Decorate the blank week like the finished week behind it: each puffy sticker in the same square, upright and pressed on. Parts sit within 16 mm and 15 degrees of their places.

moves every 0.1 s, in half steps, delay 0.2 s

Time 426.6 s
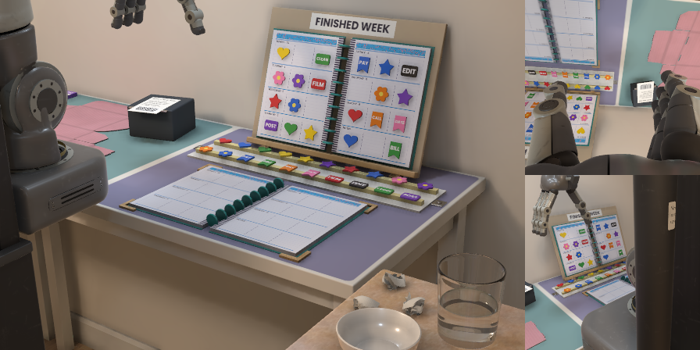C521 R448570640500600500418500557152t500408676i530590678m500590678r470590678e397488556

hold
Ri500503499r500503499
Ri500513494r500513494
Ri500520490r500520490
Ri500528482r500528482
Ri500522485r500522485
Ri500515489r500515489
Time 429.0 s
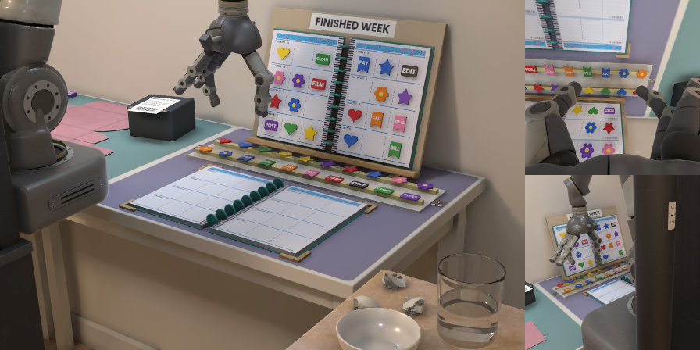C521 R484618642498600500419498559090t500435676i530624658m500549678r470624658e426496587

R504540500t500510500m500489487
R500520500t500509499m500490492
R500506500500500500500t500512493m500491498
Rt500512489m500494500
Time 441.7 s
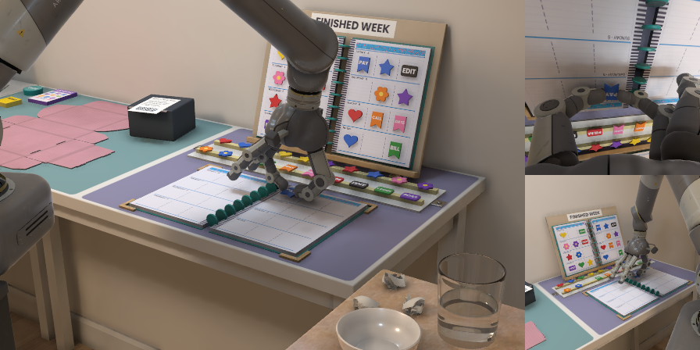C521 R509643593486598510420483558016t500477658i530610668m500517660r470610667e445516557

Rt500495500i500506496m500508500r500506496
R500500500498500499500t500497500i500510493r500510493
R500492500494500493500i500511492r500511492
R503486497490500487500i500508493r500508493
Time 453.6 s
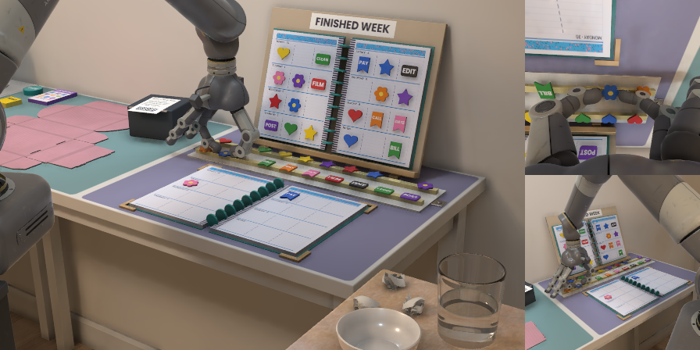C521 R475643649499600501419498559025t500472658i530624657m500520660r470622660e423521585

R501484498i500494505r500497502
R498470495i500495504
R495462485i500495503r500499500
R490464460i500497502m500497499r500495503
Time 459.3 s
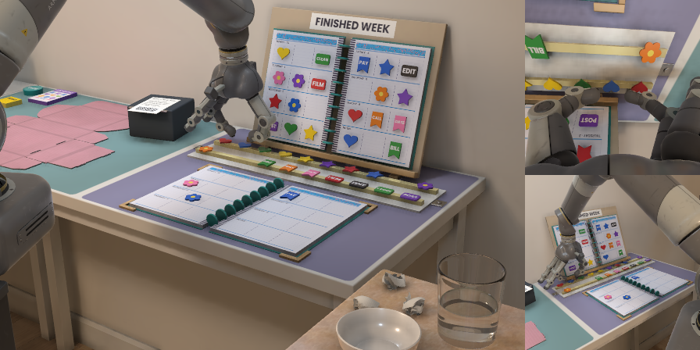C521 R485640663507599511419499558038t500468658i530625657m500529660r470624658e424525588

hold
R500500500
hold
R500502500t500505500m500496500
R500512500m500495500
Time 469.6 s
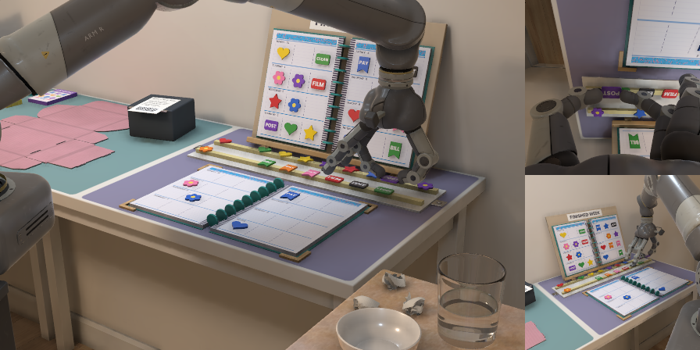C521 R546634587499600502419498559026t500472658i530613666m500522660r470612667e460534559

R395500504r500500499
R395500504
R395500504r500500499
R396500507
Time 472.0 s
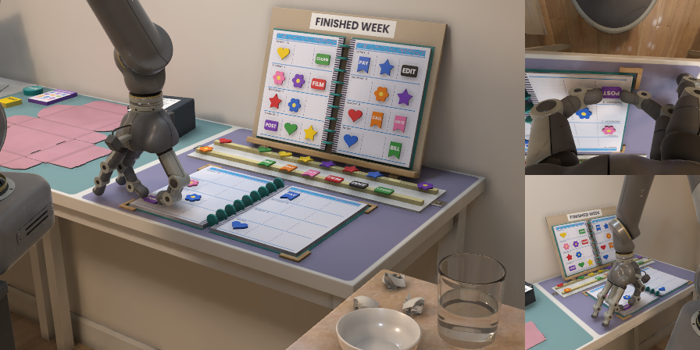C521 R445644590498600502419497559026t500472658i530610668m500522660r470611667e406494549

R500506500t500501500m500499500
Rt500499500m500501500r500499500
Rt500498500m500502500r500499500
Rt500496500m500504500
R500498500t500495500m500505500
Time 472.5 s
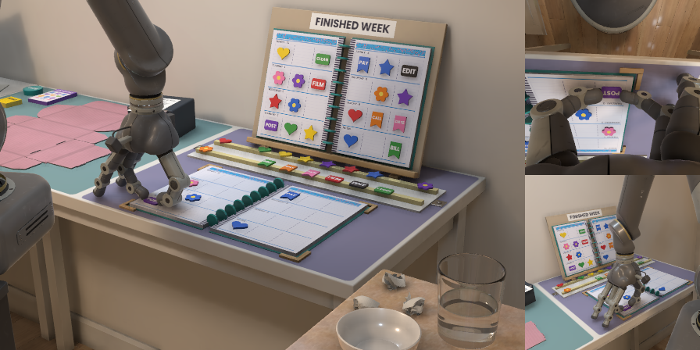C521 R445645590498600502419497559026t500472658i530610668m500522660r470610668e406494549

R499488502503500503500t500494501i500506496m500506500r500506496
R493480506506500507500t500497500i500510493r500510493
R479486515505500509500t500499500i500511492m500503500r500510493
R467500524505500509500t500501500i500508493r500508494
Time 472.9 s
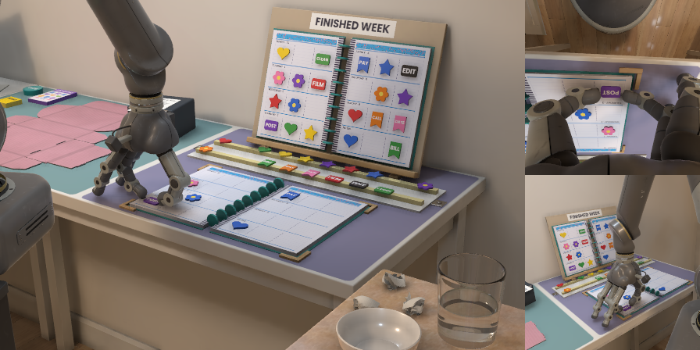C521 R444643591496600503419495559036t500467658i530613666m500528660r470613666e406493547

R477514519i500505496r500506495
R493522506e508508523
R498518499i500505496e504506517
hold
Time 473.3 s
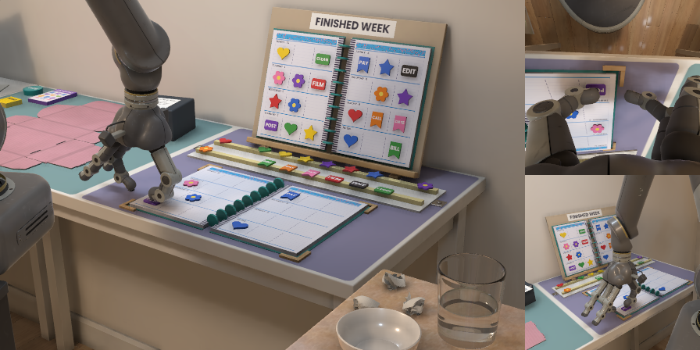C521 R439644594492600506419490558038t500468657i530621661m500530660r470622659e406494549

Rt500499503i500502498
Rt500498504
R497506501t500498505r500501500
R500488504
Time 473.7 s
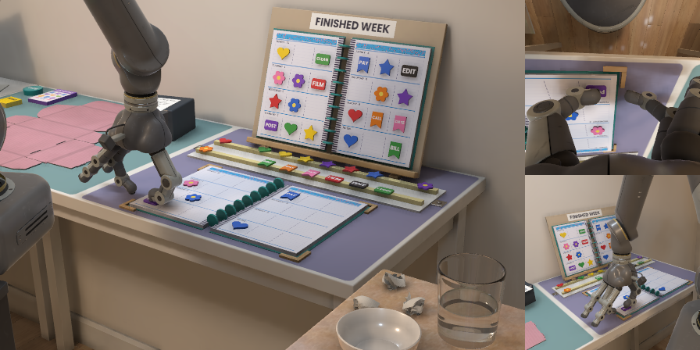C521 R440644594493600506419491558037t500469655i530625657m500530660r470624657e406494549

R508466512t500498505
R531456531502500501500t500499501
R551458552503500497500t500500499
R564478568501500496500t500501498
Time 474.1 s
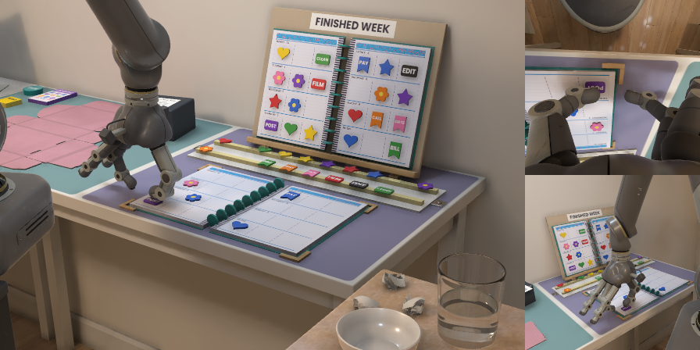C521 R442638598493600506419490558039t500467660i530624657m500530660r470625657e404493547

R570494573501500496500
R571500575502500494500
R571500575503500493500
R570500573506500491500
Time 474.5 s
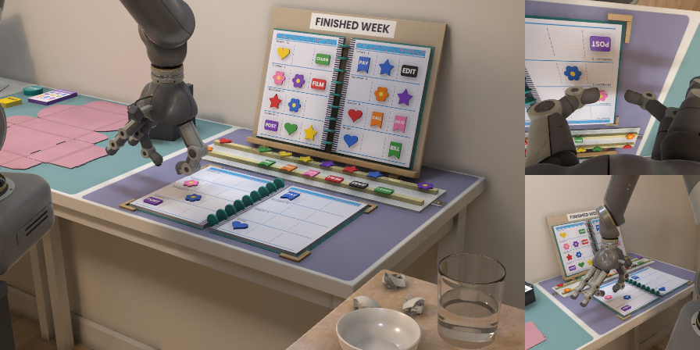C521 R455635611495600507419492558038t500468658i530624657m500530660r470625657e411498557

R570500573506502491500
R572498573503502493500
R571500575503500493500
R571500575505500493500
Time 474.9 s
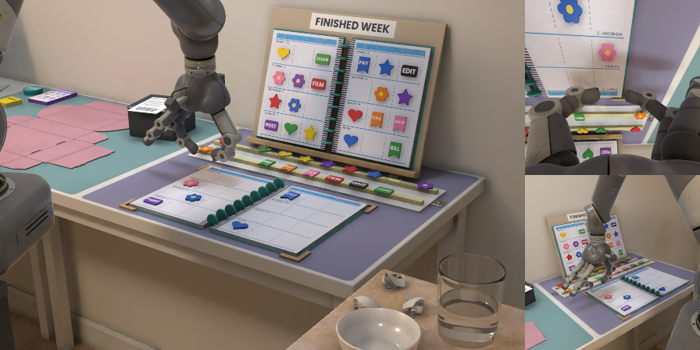C521 R471635628500600509419495559038t500468658i530624657m500530660r470625657e418506567

R570500573505500493500
R569502570503500493500
R562508565502500494500e527552545
R548520549
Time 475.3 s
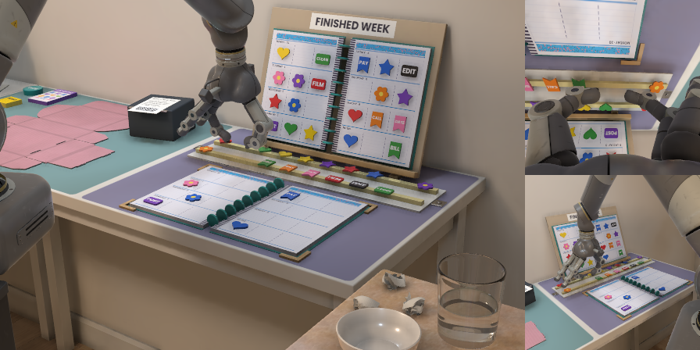C521 R489635647505599511419498559038t500468658i530624657m500530660r470625657e426516578

R531528531503500497500
R516522515
R505512504
hold
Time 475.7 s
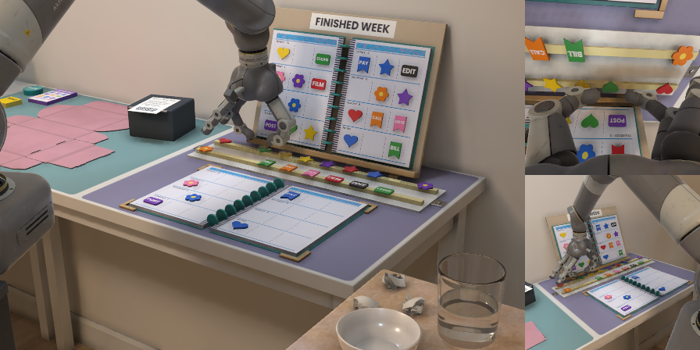C521 R496640655506599512419498559038t500468658i530624657m500530660r470625657e431525584

R499502497
hold
hold
R500510500t500504500m500496500
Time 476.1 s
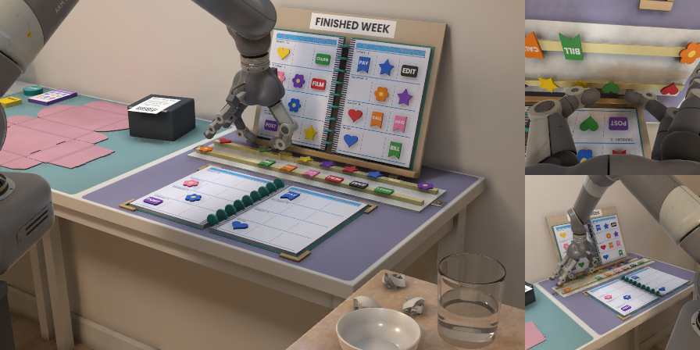C521 R496641655507599512419498559038t500468658i530624657m500530660r470625657e431525584

R500518500t500505500m500495500
R500514500m500495500
Rt500504500m500495500
R500502500t500503500m500495500
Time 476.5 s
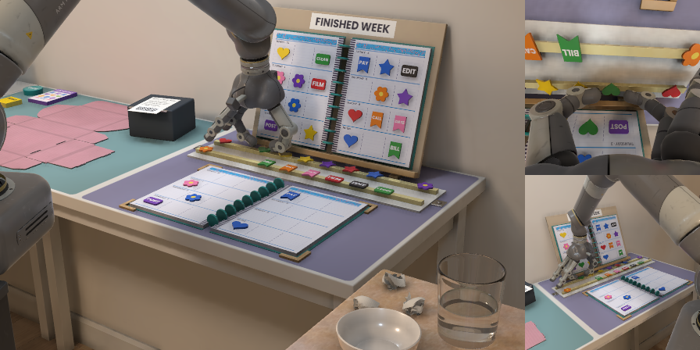C521 R496643655507599512419498559030t500472658i530624657m500525660r470625657e431526584

Rm500495500
Rt500498500m500495500
Rt500499500m500499500
Rt500501499i500497502m500497498r500497502
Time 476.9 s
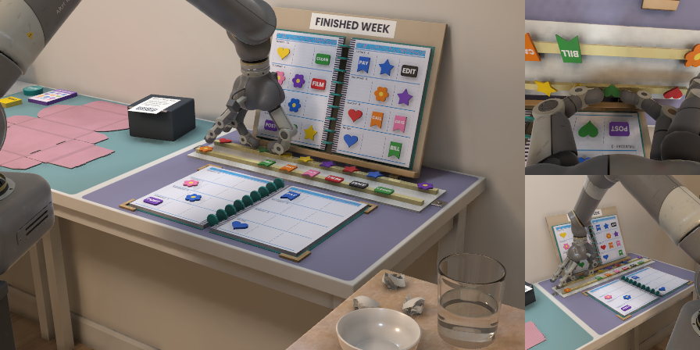C521 R496643654507599512419498559024t500474658i530624657m500521660r470625657e431526585

R500500500i500494505r500495505
R500494500t500503499i500493506m500497498r500493506
R500484500i500493505r500492506
R498470495i500492506
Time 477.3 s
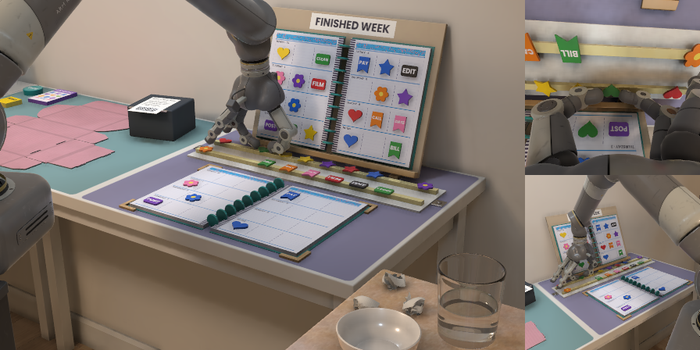C521 R496643655507599512419498559024t500473658i530621660m500521660r470622660e431526584

R491462484r500495504
R477464461i500496503r500496503
R464472439
R455484424
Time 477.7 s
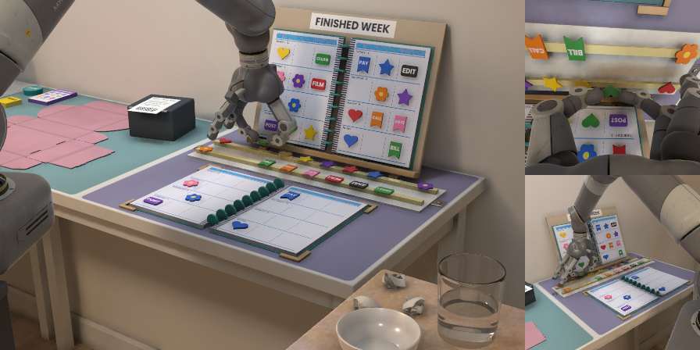C521 R495636652507599513419498559024t500473658i530613666m500521660r470614665e428519580

R451496416501500503500
R450502414
R450500414500500504500
R447500415
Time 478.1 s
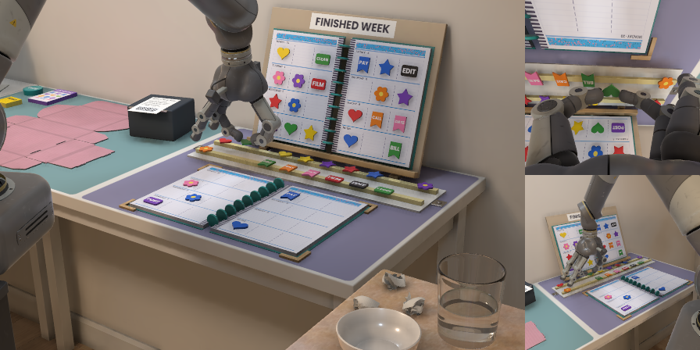C521 R485634635507599514419497559024t500473658i530611667m500521660r470611667e421507568

R450500414
R450500414501500503500
R450500414500500504500
R450500414
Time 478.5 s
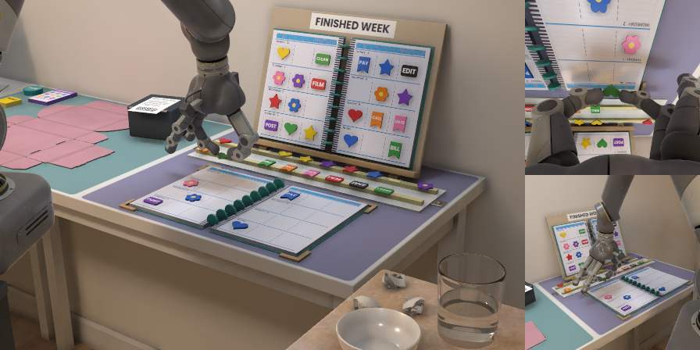C521 R474634615505599515419496559024t500473658i530611667m500521660r470611667e415498554

R449500416499500502500
R449506416501500503500
R452512419
R465528437
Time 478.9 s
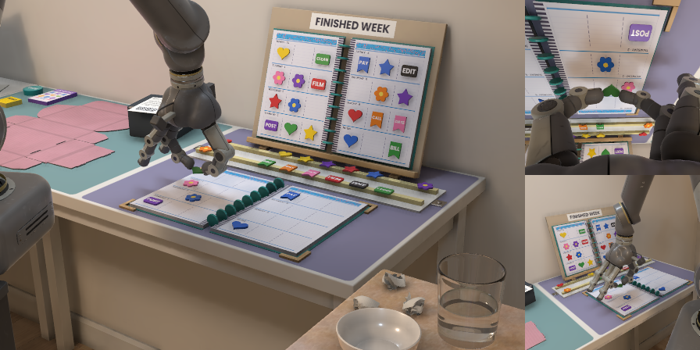C521 R463634596504599516419494559024t500473658i530611667m500521660r470611667e407492542

R479542462
R490540481
R497526492499500502500
R498512499
